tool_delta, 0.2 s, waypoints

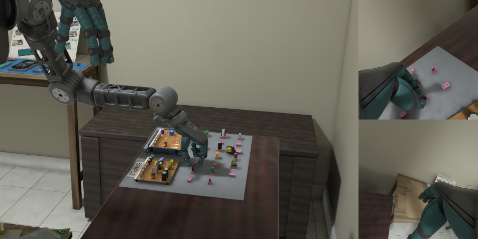R -159 175 814, 0 100 0, 78 0 -62, 96, tips 15 -12 123, 21 106 124, 4 106 125, -13 107 122. L 60 655 1410, 0 100 -1, -98 0 20, 4, tips 15 -33 125, 16 -61 126, 6 -44 74, -10 -40 66. Base. Camera 682, 1 34 94, 100 -2 0

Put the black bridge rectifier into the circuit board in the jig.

R500500500t500500500 L500500505500500500496t500495500i500506500m500500500r500500500 B500500500
